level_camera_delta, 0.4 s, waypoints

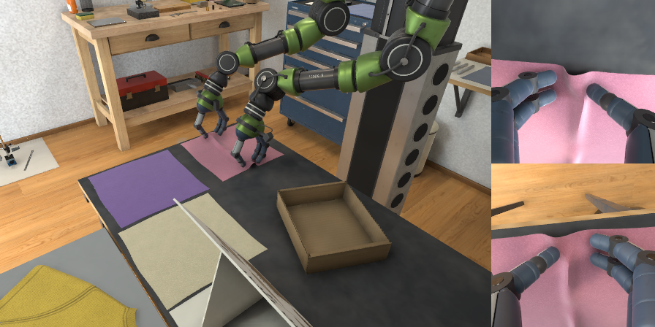R -109 601 1033, 0 100 0, 79 0 61, 32, tips 0 -23 144, 12 26 145, -12 26 145. L 18 601 870, 0 100 0, -80 0 -61, 32, tips 0 23 143, 12 -26 145, -12 -26 145. Base. Camera 617, 1 58 82, 100 -1 0

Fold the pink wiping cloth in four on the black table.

R500503501500500500484t500507500i500491500m500491500 L500503499500500500483t500493500i500509499m500509499 B500500500
